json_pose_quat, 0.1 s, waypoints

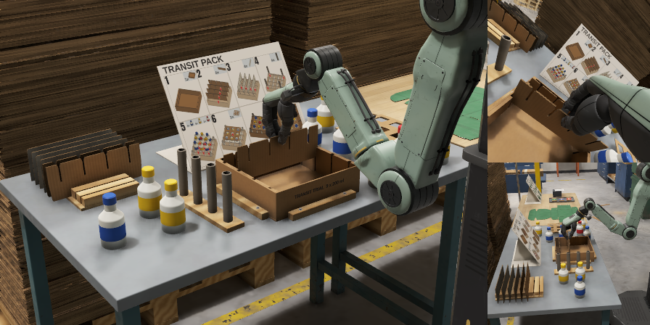R 583 41 132, 9 -5 -99, 99 9 9, 0, tips 20 48 149, 31 65 149, 8 65 149, -13 51 67. Base. Camera -797 989 780, 78 -48 -39, -53 -85 -2
{"arm": {"position": [0.583, 0.041, 0.132], "rotation": [0.052, 0.673, 0.738, 0.013], "gripper": 0.000, "thumb": [0.020, 0.048, 0.149], "index": [0.031, 0.065, 0.149], "middle": [0.008, 0.065, 0.149], "ring": [-0.013, 0.051, 0.067]}, "base": [0.000, 0.000, 0.000]}

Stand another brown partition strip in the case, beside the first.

{"arm": {"position": [0.583, 0.041, 0.116], "rotation": [0.039, 0.680, 0.732, 0.018], "thumb": [0.021, 0.062, 0.144], "index": [0.030, 0.058, 0.147], "middle": [0.008, 0.058, 0.147]}, "base": [-0.001, 0.000, 0.000]}
